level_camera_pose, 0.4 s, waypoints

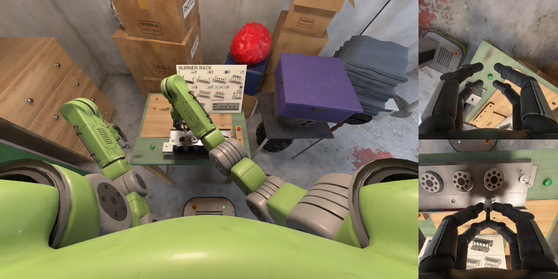R -124 608 398, 0 100 0, -100 0 0, 10, tips 18 -12 146, 18 13 146, -18 5 144, -18 -5 144. L -428 622 302, 0 100 0, -51 0 86, 18, tips 19 17 146, 18 -17 146, -18 -17 147, -18 17 146. Base. Head 0 62. Camera 784, 0 88 47, 100 0 0
R469652350500600500400500500010t500500500i500500500m500500500r500500500 L393656325500600500449500586018t500500500i500500500m500500500r500500500 B500500500 E500500

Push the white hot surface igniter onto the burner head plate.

R467653349500600500400500499000t500519491i500473486m500479488r500522487 L393656325501600500450500586018t500499500
